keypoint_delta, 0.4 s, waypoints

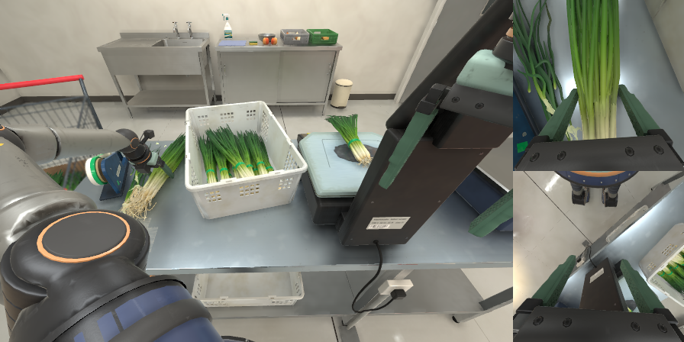R 195 175 153, -2 100 1, -70 -2 71, 80. L -362 530 582, 3 92 39, 100 -1 -6, 70. Camera 551, 0 66 75, 100 0 0

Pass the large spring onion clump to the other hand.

R473543522411511513473469548 L500434496493499502513502499
